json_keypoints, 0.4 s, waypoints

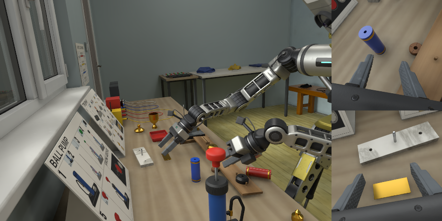R 647 -339 41, 75 -16 -64, -21 -98 0, 80. L 553 -50 73, 48 -63 -62, -86 -18 -48, 46. Base. Camera 994 579 463, -37 -90 -25, -91 40 -8
{"right": {"points": [556.5, -319.5, 117.9, 656.9, -289.8, 41.0, 636.2, -387.3, 40.7]}, "left": {"points": [495.6, 24.8, 146.9, 524.4, -56.4, 57.0, 581.3, -44.4, 88.9]}, "base": [0.0, 0.0, 0.000]}

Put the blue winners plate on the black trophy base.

{"right": {"points": [556.5, -319.6, 117.8, 657.0, -289.8, 40.9, 636.2, -387.4, 40.6]}, "left": {"points": [470.9, 31.6, 160.3, 503.0, -33.1, 58.8, 550.2, -46.0, 103.7]}}
